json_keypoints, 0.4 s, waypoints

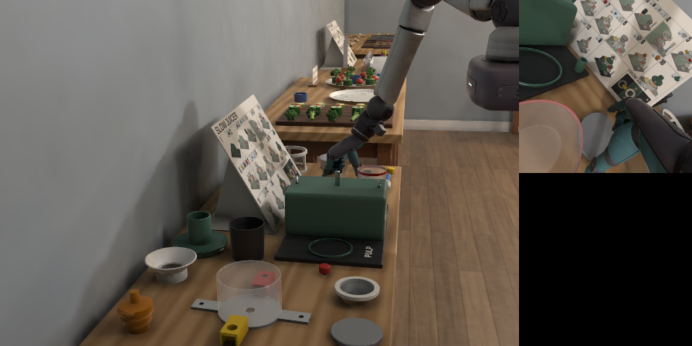R 466 -267 25, 0 0 -100, 95 32 0, 72, tips 15 -12 123, 16 106 124, 6 44 74, -10 40 66, -21 39 60. Base. Camera 275 1449 603, 23 -92 -30, -97 -24 -3
{"arm": {"points": [465.4, -267.1, 144.5, 422.4, -281.9, 24.3, 509.4, -252.1, 24.7], "thumb": [15.1, -12.3, 123.0], "index": [15.6, 105.5, 123.8], "middle": [6.0, 43.9, 74.4], "ring": [-10.0, 40.2, 66.4], "little": [-21.5, 39.2, 59.8]}, "base": [0.0, 0.0, 0.000]}

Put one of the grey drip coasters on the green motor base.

{"arm": {"points": [464.9, -266.9, 133.4, 422.2, -281.9, 13.2, 508.8, -252.3, 13.6], "thumb": [14.9, -12.0, 123.1], "index": [15.7, 105.7, 124.2], "middle": [6.1, 43.9, 74.3], "ring": [-10.7, 40.4, 66.3], "little": [-21.5, 39.2, 60.0]}}
